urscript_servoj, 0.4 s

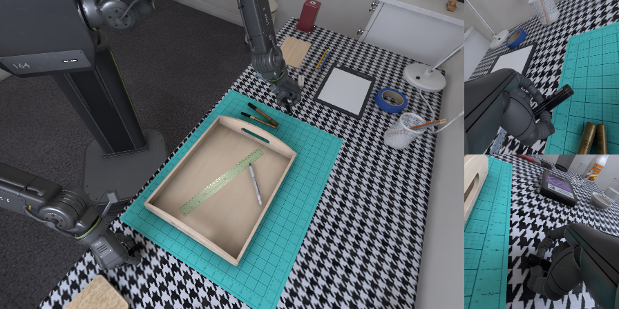R joints 80 -2 -107 57 64 -36 68, 611 141 1, -8 29 -96, 97 26 0, 4, tips 16 26 91, 20 48 92, 5 38 53, -9 36 47, -18 35 43. L joints -7 125 -57 104 55 -27 131, 269 676 59, 8 -1 -100, -7 -100 1, 4, tips 15 -27 91, 16 -48 92, 5 -38 53, -9 -36 47, -18 -35 43. Torso joints 614. Camera 785 307 665, -51 19 -84, 26 96 6
servoj([1.4019, -0.0354, -1.8705, 0.9917, 1.1211, -0.6247, 1.1881]) # right
rq_move(242) # right
set_thumb([0.016, 0.026, 0.091]) # right
set_index([0.020, 0.048, 0.092]) # right
set_middle([0.005, 0.038, 0.053]) # right
set_ring([-0.009, 0.036, 0.047]) # right
set_little([-0.018, 0.035, 0.043]) # right
servoj([-0.1283, 2.1847, -0.9902, 1.8158, 0.9543, -0.4674, 2.2925]) # left
rq_move(244) # left
set_thumb([0.015, -0.027, 0.091]) # left
set_index([0.016, -0.048, 0.092]) # left
set_middle([0.005, -0.038, 0.053]) # left
set_ring([-0.009, -0.036, 0.047]) # left
set_little([-0.018, -0.035, 0.043]) # left
set_torso([0.614])

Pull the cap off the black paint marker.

servoj([1.4012, -0.0353, -1.8700, 0.9909, 1.1225, -0.6236, 1.1864]) # right
rq_move(255) # right
set_thumb([0.020, 0.038, 0.085]) # right
set_index([0.017, 0.037, 0.085]) # right
servoj([-0.1544, 2.0682, -0.9418, 1.7690, 0.9116, -0.5700, 2.3587]) # left
rq_move(255) # left
set_thumb([0.016, -0.037, 0.086]) # left
set_index([0.017, -0.038, 0.085]) # left
set_middle([0.005, -0.038, 0.052]) # left
set_little([-0.018, -0.034, 0.043]) # left
